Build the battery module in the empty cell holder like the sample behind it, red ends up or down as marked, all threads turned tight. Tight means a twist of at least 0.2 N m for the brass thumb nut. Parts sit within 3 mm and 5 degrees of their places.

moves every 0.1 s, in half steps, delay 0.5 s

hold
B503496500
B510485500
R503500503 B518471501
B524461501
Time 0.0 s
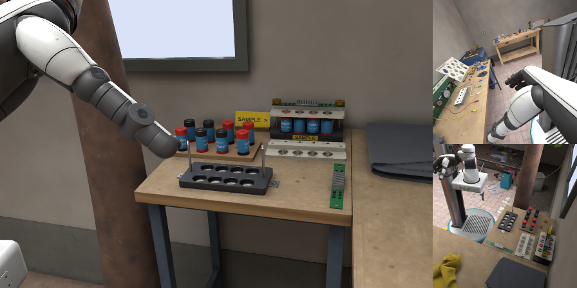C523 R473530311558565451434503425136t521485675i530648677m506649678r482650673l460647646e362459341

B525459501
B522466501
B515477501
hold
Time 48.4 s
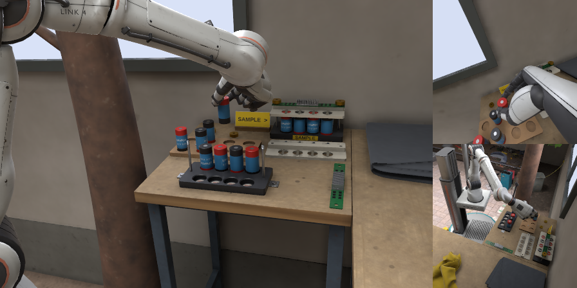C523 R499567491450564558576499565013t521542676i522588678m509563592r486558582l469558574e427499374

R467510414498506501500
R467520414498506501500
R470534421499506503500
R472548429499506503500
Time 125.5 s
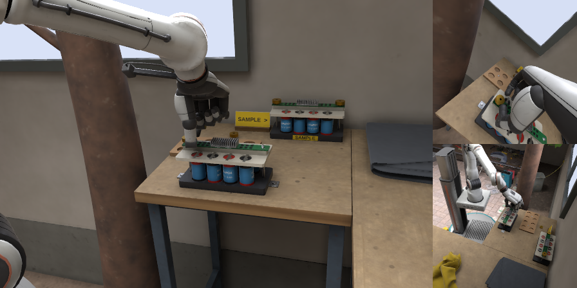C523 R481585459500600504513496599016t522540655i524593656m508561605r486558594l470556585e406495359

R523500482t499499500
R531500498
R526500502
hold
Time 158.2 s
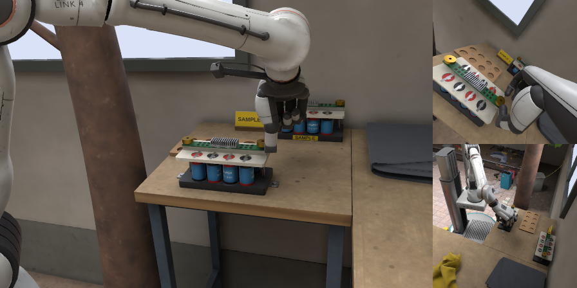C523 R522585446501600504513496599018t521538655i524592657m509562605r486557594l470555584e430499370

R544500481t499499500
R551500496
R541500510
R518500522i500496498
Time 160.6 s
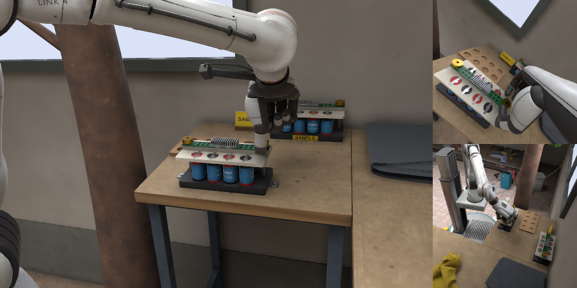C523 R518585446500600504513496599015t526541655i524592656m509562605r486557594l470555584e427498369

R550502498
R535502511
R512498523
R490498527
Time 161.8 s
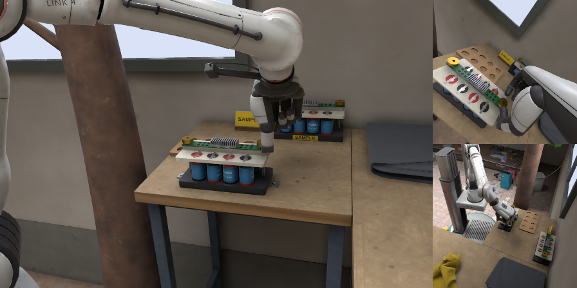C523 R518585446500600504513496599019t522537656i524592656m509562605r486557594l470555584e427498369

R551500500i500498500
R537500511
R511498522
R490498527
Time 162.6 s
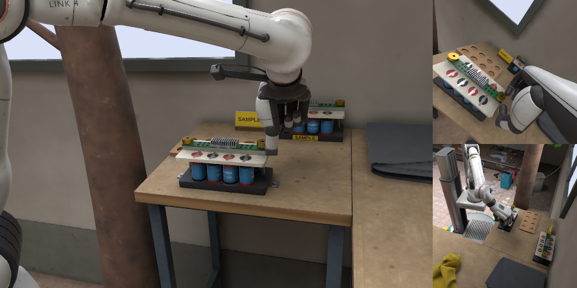C523 R525585443500600504513496599015t524541654i524592657m509562605r486557594l470555584e433500370

R487498479
R505500471
R528500476
R547498484t500499500
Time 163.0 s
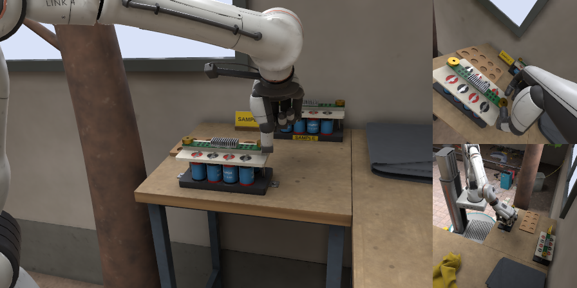C523 R518585446500600504513496599018t522538655i525592657m509562605r486557594l470555584e427498369

R550500498
R538500513t499499500
R512500523i500497499
R490498527i500499499
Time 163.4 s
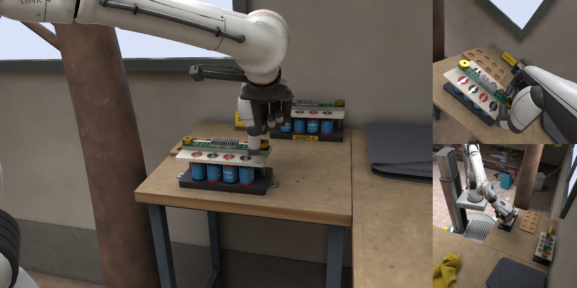C523 R517585442501600505513495599014t525542654i525592657m509562605r486557594l470555584e426498368

R467498521
R449498513
R448498500t504503500
R459498490t505506499i500501500
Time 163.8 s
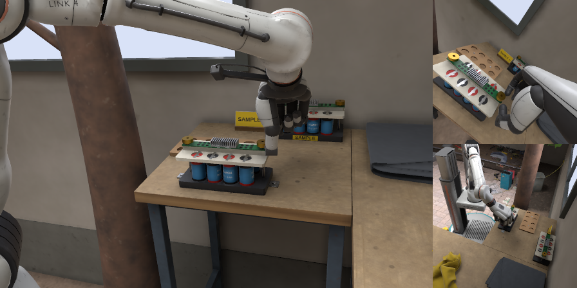C523 R525585443500600504513496599015t524541654i525592657m509562605r486557594l470555584e433500370

R484498478t502504499
R505498471t500501500
R530500475t499499500
R549500484
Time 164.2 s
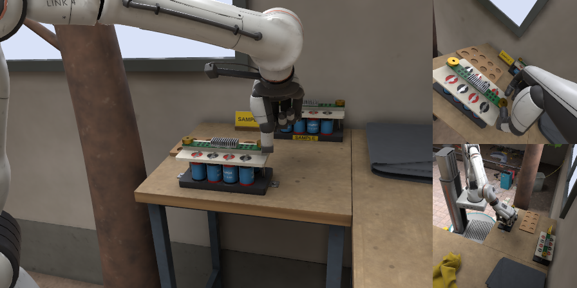C523 R518585446500600504513496599019t522537655i525592656m509562605r486557594l470555584e427498369

R550500498i500497500
R536500513
R510500524i500497500
R490500527i500499500
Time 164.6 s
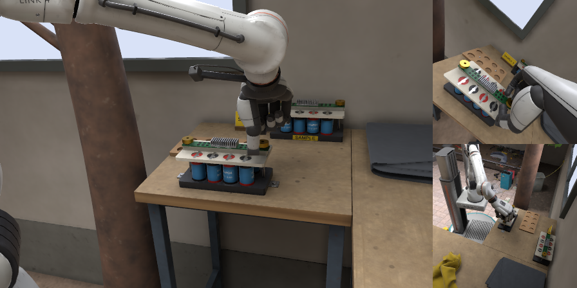C523 R517585442501600505513495599014t525542654i525593656m509562605r486557594l470555584e426498368

R468498519
R449496513
R448498500t503503500
R461498492t504506499
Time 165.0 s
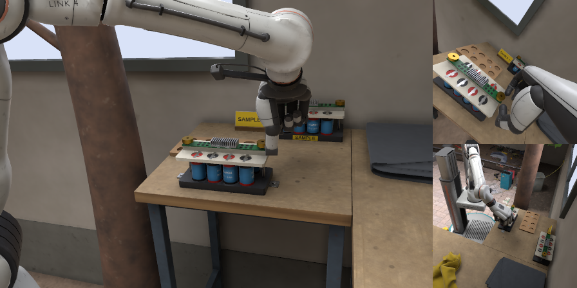C523 R525585444500600504513496599015t524541654i525592657m509562605r486557594l470555584e433500370

R486498477
R505498471t500501500
R521500480t499499500
R530500494
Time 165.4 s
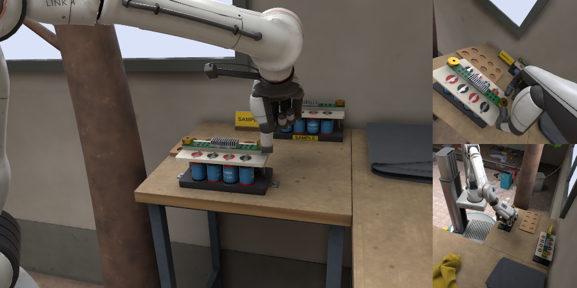C523 R518585446500600504513496599018t523537655i525592657m509562605r486557594l470555584e427498369

R525500500i500499499
hold
Ri500498499
hold
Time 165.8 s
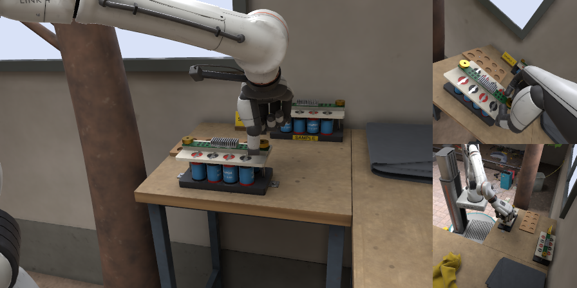C523 R516585442501600505513495599014t525542655i525592657m509562605r486557594l470555584e426498368

hold
Ri500497499
hold
R508498493i500496499
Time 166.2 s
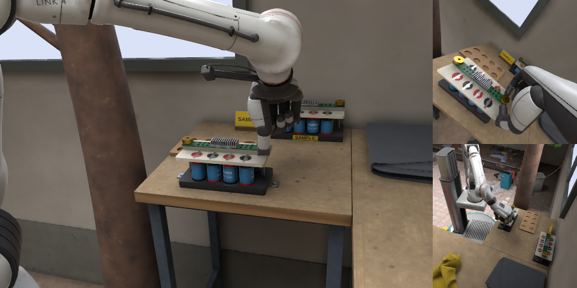C523 R520585442500600504513496599015t524541654i525594657m509562605r486557594l470555584e429498369

R519500487
R524500496
R523500511
R510498524
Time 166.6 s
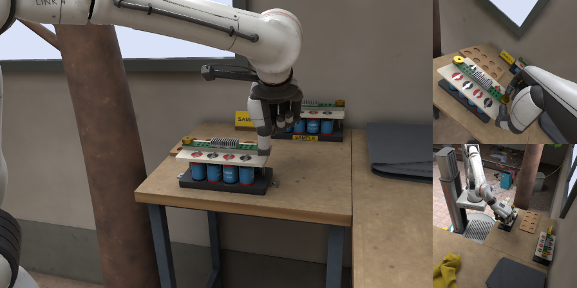C523 R520585442500600504513496599016t524541654i524594657m509562605r486557594l470555584e429498369

R492498526i500501500
R466498520
R447498511
R448498502i500501500
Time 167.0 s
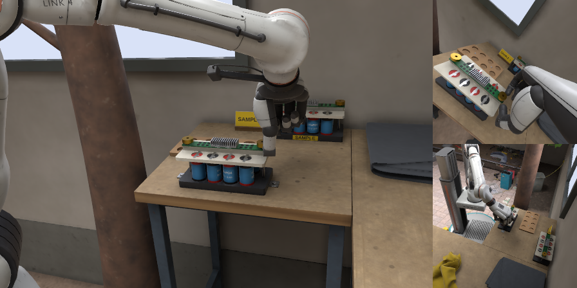C523 R524585442500600504513496599014t524541654i525591656m509562605r486557594l470555584e433500370

R461498492t504505499
R486498477
R505498469t501501500
R529500474t499500500
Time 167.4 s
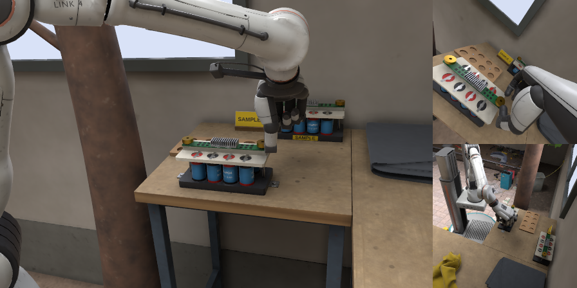C523 R522585446500600504513496599018t521537655i525591656m509562605r486557594l470555584e429499370

R548500486
R551500500
R535500511i500495499
R511500522
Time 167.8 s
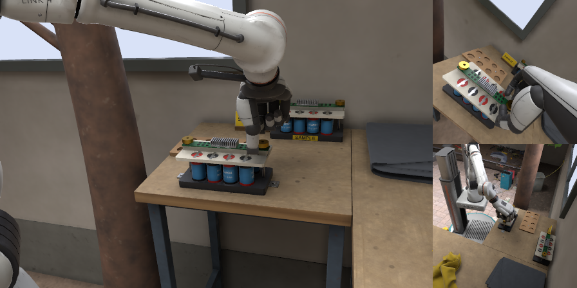C523 R516585443501600504513495599014t525542654i525592656m509562605r486557594l470555584e425497367

R492498526i500499500
R467498521
R447498513
R448498500
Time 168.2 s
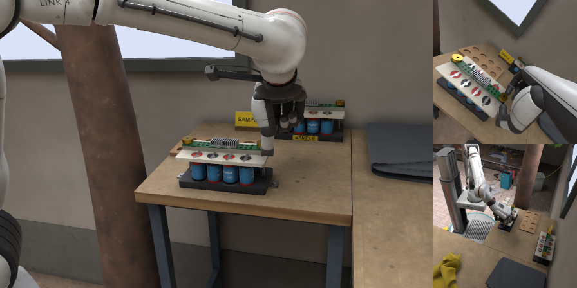C523 R524585442500600504513496599015t524542654i525593656m509562605r486557594l470555584e433500370

R463498491t504505499
R484498478
R505498471
R530500475t499500500
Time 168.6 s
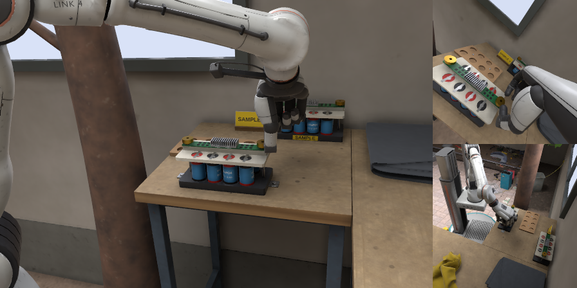C523 R522585446500600504513496599018t521537655i525592656m509562605r486557594l470555584e429499370

R548500486
R550502498
R535502511t500499500
R512500523
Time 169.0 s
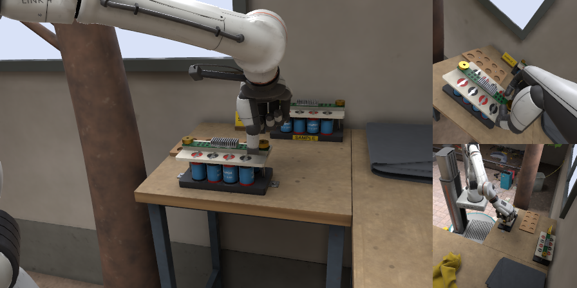C523 R515585443501600504513495599014t525542654i525592656m509562605r486557594l470555584e425497367

R492498526
R466498520
R449496513
R448498502t503503500
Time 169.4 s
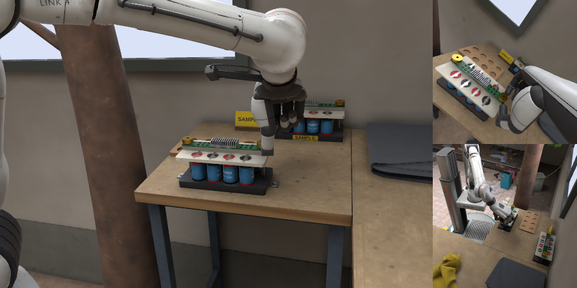C523 R524585442500600504513496599014t524542654i525593657m509562605r486557594l470555584e433500370

R461498492t504506499
R484498478
R505498469t500501500
R529500474t499499500
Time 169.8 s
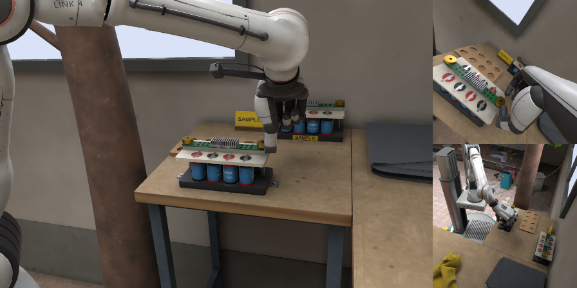C523 R521585446500600504513496599019t521537655i525592656m509562605r486557594l470555584e429499370

R549500484
R550500498
R536502513
R512500523i500497499
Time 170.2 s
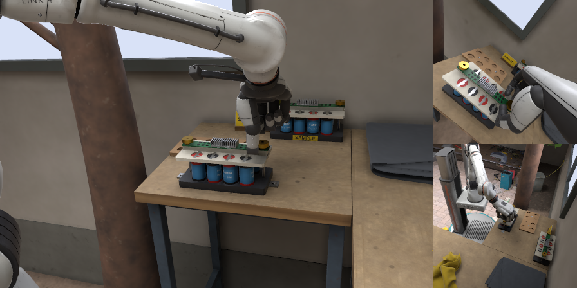C523 R515585443501600504513495599014t525542654i525592656m509562605r486557594l470555584e425497367

R492498526i500499500
R467498521i499500500
R449498513i500501500
R448498500
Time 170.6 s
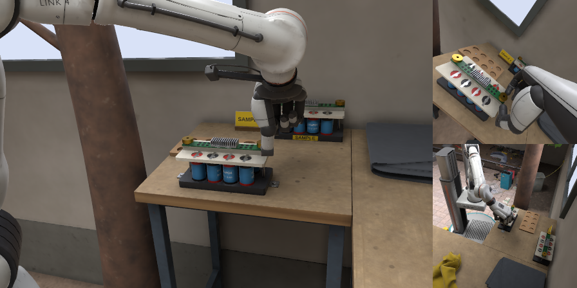C523 R524585442500600504513496599015t524541655i524593657m509562605r486557594l470555584e433500370

R461498492t504506499
R484498478
R505498469t501501500
R529500474t500499500
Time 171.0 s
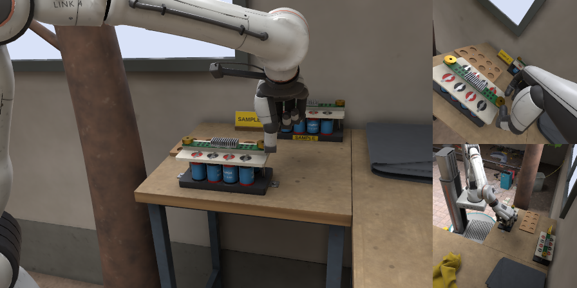C523 R522585446500600504513496599019t521537655i524592657m509562605r486557594l470555584e429499370

R550500486t499499500
R552500500i500497499
R536502513i500495499
R510500524
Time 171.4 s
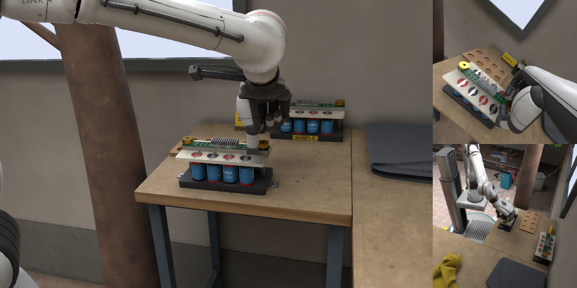C523 R515585443501600504513495599014t525542654i525592656m509562605r486557594l470555584e425497367

R492498526i500499500
R478498516
R471498501
R476498497
